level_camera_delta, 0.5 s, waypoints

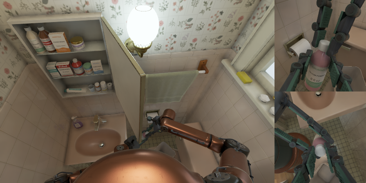R 79 988 395, -43 90 -3, -6 0 100, 23. L 57 1030 393, 62 49 61, 57 25 -78, 40. Camera 1596, 0 78 62, 100 0 0

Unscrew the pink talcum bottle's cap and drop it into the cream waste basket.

R500500500532433501477 L500501501500500500462
